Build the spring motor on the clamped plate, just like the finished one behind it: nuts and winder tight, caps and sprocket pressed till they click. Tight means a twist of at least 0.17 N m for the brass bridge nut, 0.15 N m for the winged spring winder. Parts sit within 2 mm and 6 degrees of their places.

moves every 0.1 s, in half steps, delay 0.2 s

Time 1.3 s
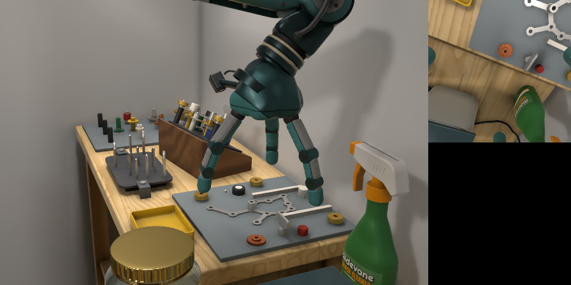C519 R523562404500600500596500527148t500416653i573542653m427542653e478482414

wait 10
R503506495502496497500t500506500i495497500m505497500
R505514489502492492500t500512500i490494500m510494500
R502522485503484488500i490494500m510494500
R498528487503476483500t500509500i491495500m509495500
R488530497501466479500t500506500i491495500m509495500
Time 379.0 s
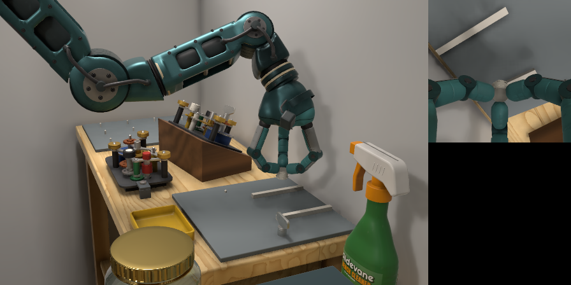C519 R534576446501600500419501558014t500485636i514508637m488507636e457537439

R392484504501482503500
R393482517501482503500
R397482533499482502500
R405484547499482502500
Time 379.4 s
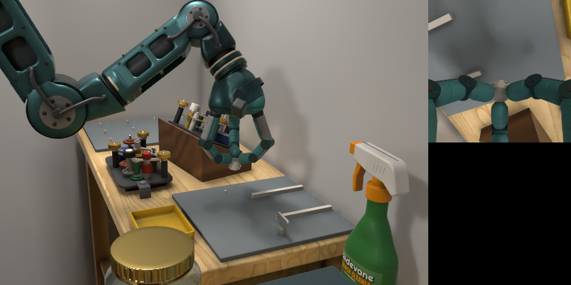C519 R512572445501600500412501547014t500485636i514508637m488507636e441547435

R411484560501482503500
R419484570501482503500
R426486574499482502500
R432490573500482500500
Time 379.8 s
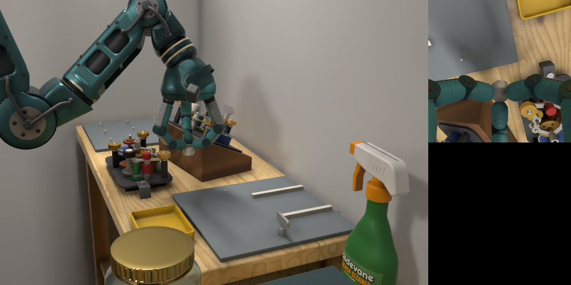C519 R492568454501600500407501536014t500485636i514508637m488507636e428551435

R443504559502486501500
R464524536
R482530517
hold
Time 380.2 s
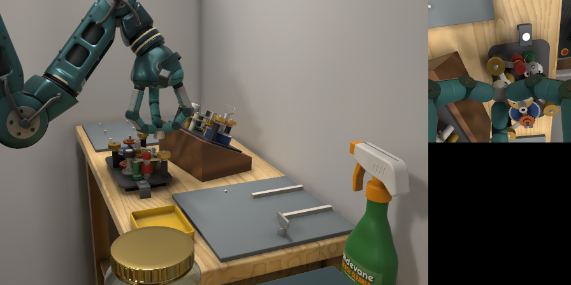C519 R478567468501600500403501524014t500485636i514508637m488507636e423551438

hold
hold
hold
R502502501
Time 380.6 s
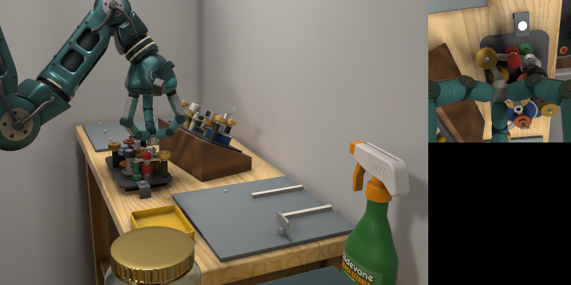C519 R476571470500600500403500524014t500485636i514508637m488507636e421552436

R502506504499500502500
R502510504
R502512501
R500512500t500508494m507496495
R500512500
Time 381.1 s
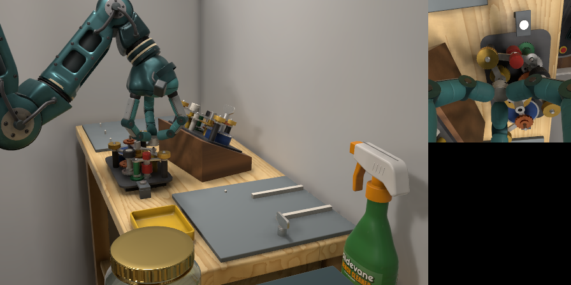C519 R476572471500600500403500524014t500485636i514508637m488507636e421552437

R500512500
R500512500
R500508500
hold
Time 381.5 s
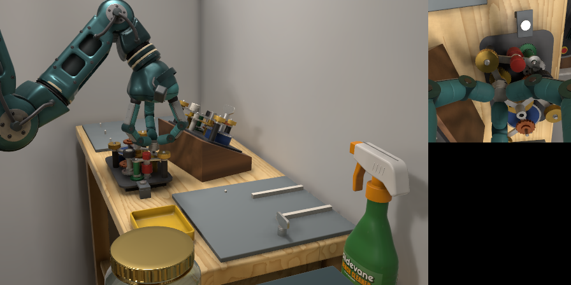C519 R476574471500600500403500524014t500485636i514508637m488507636e420552436

R500502500
hold
hold
R500504500t500512491i484492488m513492490
R500508500t500518485i478488480m520488482
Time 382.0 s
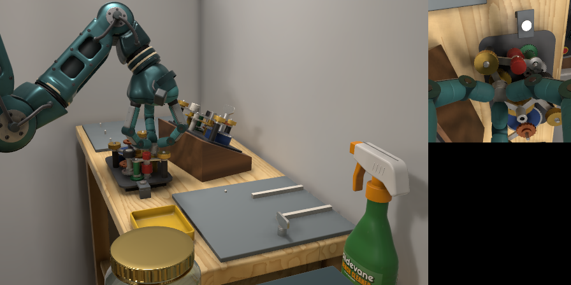C519 R476575471500600500403500524014t500485636i514508637m488507636e419552435

R500512500t500519484i476487478m522487480
R500516500i476487478
R500520500i476487478
R500522500i476487478
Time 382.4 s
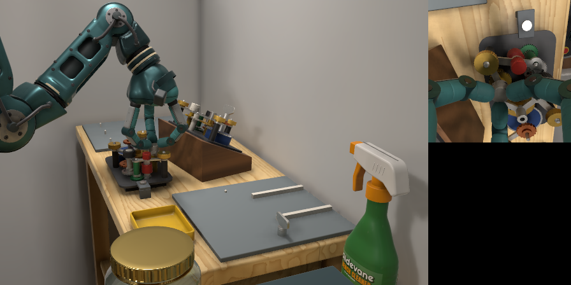C519 R476575471500600500403500524014t500485636i515508636m488507636e419552435

Rt500518486m523487478
hold
R502510501
R502500501
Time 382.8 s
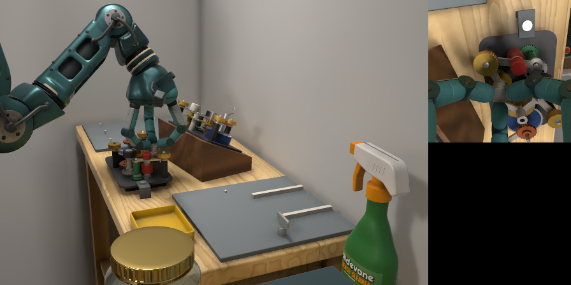C519 R476576471501600500403501524014t500485636i515508636m487507636e419552435

hold
R502500501
hold
hold
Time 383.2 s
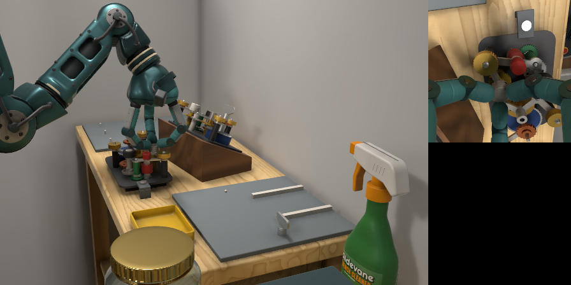C519 R476576471500600500403500524014t500485636i514508636m488507636e419552435

hold
Rt500514490i481489484m518490484
Rt500505497i493496496m507496496
Rt500499500i500500501m499500500
Rt500498500i501501500
Rt500497500i502501500m498501500
Rt500497500i503502500m497502500
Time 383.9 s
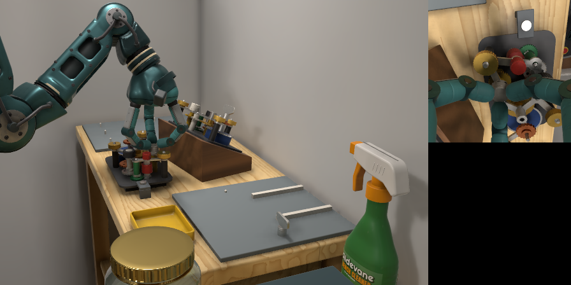C519 R476575471500600500403500524014t500485636i514508637m488507637e419552435

Rt500497500i503502500m497502500
Ri503502500
Ri501500500m497501500
hold
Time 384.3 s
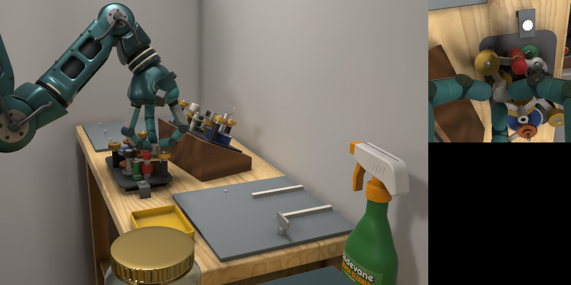C519 R476576471500600500403500524020t500481636i517510637m485509636e419552435

R501498498t500498500m497501500
R508488491500502500500
R519480481500506500500
R541484460500510500500i501500500
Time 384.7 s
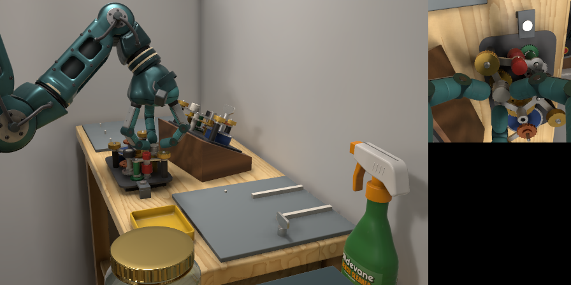C519 R476575470500600500403500524024t500480636i518510637m482510636e419552435

R562492442500514500500
R575500429500518500500
R577502428500518500500
R577500428498518499500
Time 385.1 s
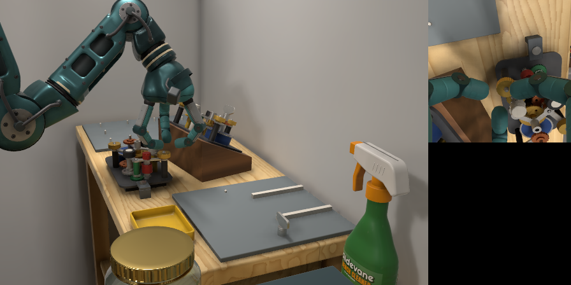C519 R486573461499600500405499532026t500478636i518511637m481511636e423552436

R577500428498518499500
R576500427499518497500
R576500427499518497500
R576500427498518499500
